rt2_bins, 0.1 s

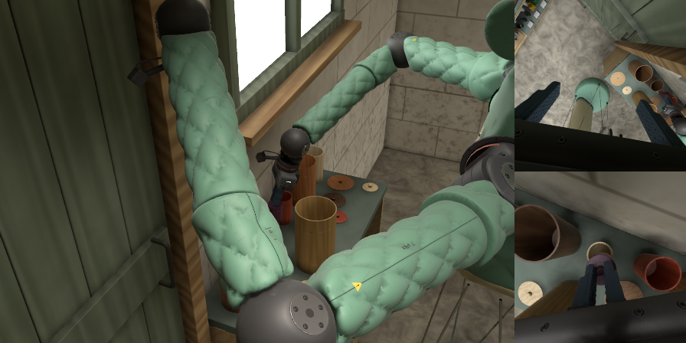R 713 -91 168, 24 19 -95, 62 -79 0, 13. L 565 460 717, 0 0 -100, 58 -81 0, 110. Camera 22 1157 1220, 43 -71 -55, -87 -49 -4

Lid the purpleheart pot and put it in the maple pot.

0 130 130 127 127 129 129 255 128 128 128 128 128 128 0
